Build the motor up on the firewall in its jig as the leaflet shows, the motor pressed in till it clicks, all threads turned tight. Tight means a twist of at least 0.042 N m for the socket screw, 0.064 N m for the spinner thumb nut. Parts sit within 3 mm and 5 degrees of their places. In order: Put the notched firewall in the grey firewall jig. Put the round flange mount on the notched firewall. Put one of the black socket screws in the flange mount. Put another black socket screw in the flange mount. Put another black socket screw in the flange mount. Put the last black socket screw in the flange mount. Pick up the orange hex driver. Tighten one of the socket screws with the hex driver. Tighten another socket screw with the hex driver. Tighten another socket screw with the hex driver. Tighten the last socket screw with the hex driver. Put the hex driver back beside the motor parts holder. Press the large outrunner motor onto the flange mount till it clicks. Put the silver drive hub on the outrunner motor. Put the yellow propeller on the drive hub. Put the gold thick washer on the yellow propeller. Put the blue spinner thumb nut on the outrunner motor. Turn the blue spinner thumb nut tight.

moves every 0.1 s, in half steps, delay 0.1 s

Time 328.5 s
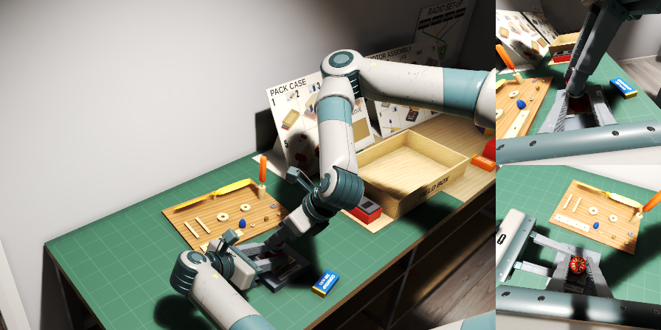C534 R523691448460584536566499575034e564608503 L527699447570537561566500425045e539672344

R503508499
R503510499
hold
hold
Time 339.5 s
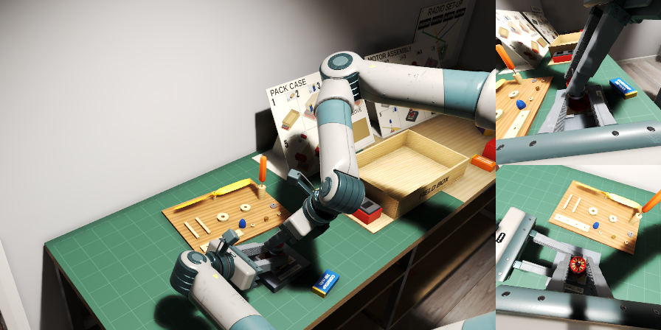C534 R524691448460583538566498575034e563608502 L527699446570537561566500425045e539673344

R502492501
R502482501
R502466501
R505456496
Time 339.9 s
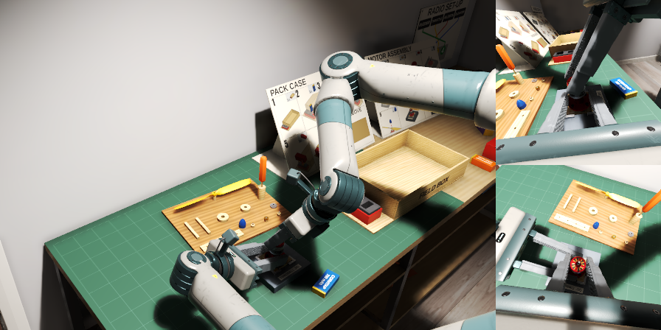C534 R524689448460584537566498575034e563607502 L527699447570537561566500425045e539673344

R518462483e491478492
R535476468e484494480
R549488458e478502471
R553494456
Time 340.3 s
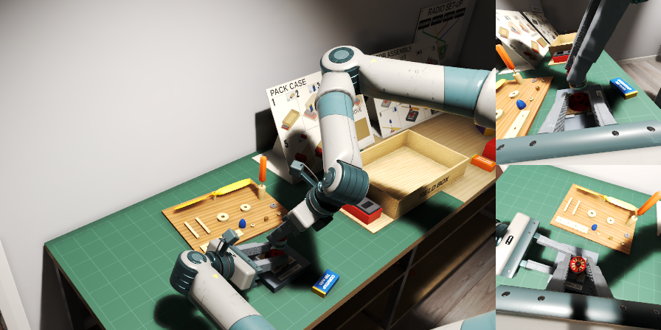C534 R526685446460584537566498575034e561605500 L527699447570537561566500425045e539673344

R542496466
hold
hold
R507498497498500499500
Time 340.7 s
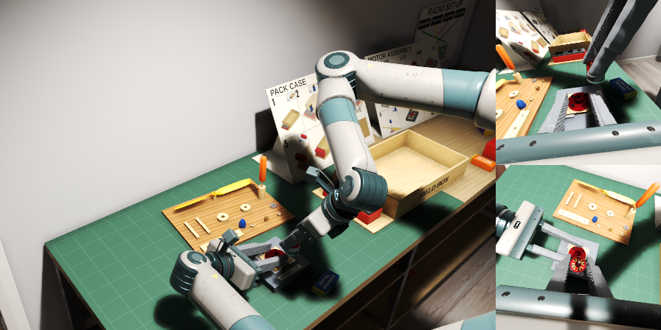C534 R532684441460584537566498575034e559607497 L527699446570537561566500425045e539673344

hold
R503498499
hold
hold
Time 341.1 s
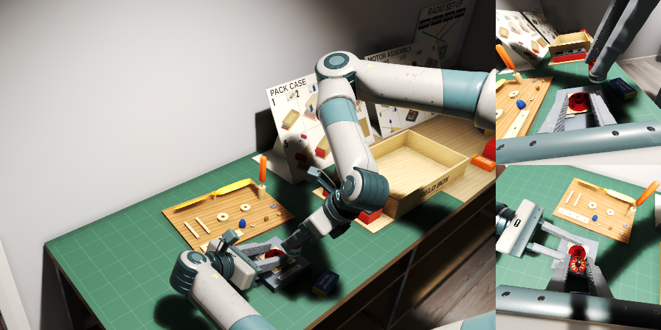C534 R532684441460584537566498575034e559607497 L527699446570537561566500425045e539673344

hold
hold
hold
hold
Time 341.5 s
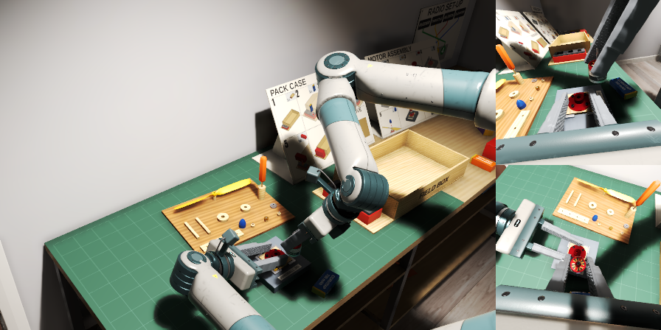C534 R532684441460584537566498575034e559607497 L527699446570537561566500425045e539673344

hold
hold
R494498506
R484498513
